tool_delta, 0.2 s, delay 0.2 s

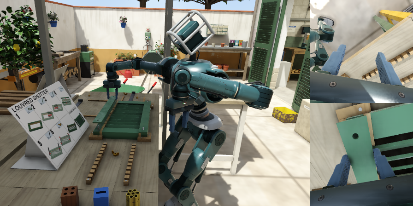R -279 485 1441, 0 100 -4, 100 0 -1, 44. L 104 383 794, 0 100 0, -80 0 -61, 58. Base. Camera 569, 1 34 94, 100 -3 0

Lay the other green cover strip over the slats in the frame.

R500509512500499499490 L500500500 B500500500
